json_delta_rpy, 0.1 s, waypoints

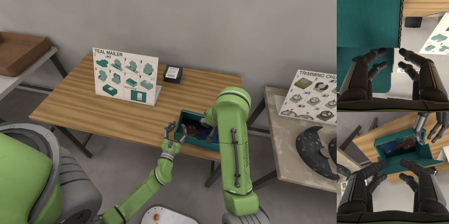R 476 -46 1057, 40 0 -92, 20 98 9, 30, tips 19 -23 146, 18 23 147, -18 23 147, -18 -23 147. L 519 110 895, 100 -1 4, 0 100 1, 25, tips 18 20 146, 18 -21 146, -18 -21 146, -18 21 147. Base. Camera 101 24 1587, 57 19 -80, 31 -95 0

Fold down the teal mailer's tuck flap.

{"right": {"position": {"x": 41.6, "y": 30.4, "z": 21.5}, "rotation": {"roll": -0.5, "pitch": 12.5, "yaw": 6.9}, "index": {"index_x": 0.0, "index_y": 0.1, "index_z": 0.0}, "middle": {"middle_x": 0.0, "middle_y": 0.1, "middle_z": -0.1}, "ring": {"ring_x": 0.0, "ring_y": -0.1, "ring_z": 0.0}}, "left": {"position": {"x": 0.2, "y": -0.4, "z": 0.2}, "rotation": {"roll": 0.2, "pitch": -0.2, "yaw": 0.2}, "thumb": {"thumb_x": 0.0, "thumb_y": -0.3, "thumb_z": 0.0}, "index": {"index_x": 0.0, "index_y": 0.8, "index_z": -0.1}, "middle": {"middle_x": 0.0, "middle_y": 0.4, "middle_z": -0.1}, "ring": {"ring_x": 0.0, "ring_y": 0.1, "ring_z": 0.0}}, "base": {"forward": 0.1, "left": -0.7, "turn_left": 0.0}}
